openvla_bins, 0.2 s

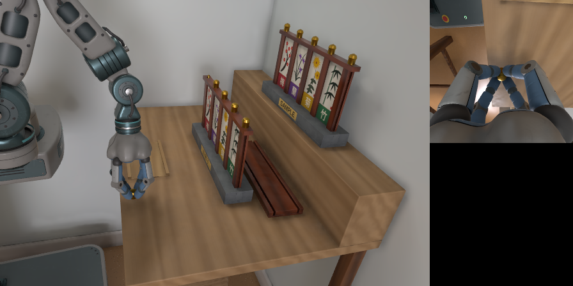R -209 121 841, -2 94 33, 90 16 -41, 13, tips 0 -16 156, 17 0 157, 0 16 157, -15 0 157. Base. Camera 595, 9 -86 -50

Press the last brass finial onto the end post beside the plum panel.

139 99 135 131 109 119 0 128 128 128 128 128 128 128 128 128 128 128 128 128 128 128
